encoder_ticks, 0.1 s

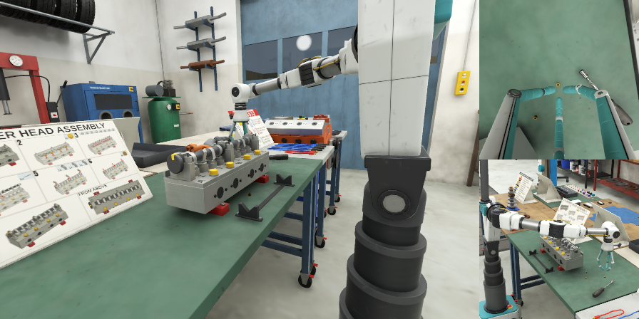R joints 93 52 -102 46 -82 81 -48, 658 -496 853, 0 0 -100, -74 -67 0, 19, tips 0 -16 199, 14 8 199, -14 8 199. Torso joints 320. Base. Camera 21 511 1083, 53 -82 -23, -84 -54 -4
3106,2636,890,2569,1112,2970,1499,19,0,-16,199,14,8,199,-14,8,199,320,0,0,2048

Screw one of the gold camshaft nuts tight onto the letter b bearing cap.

3070,2630,894,2562,1116,2938,1484,20,0,-16,200,14,8,199,-14,8,199,320,0,0,2048
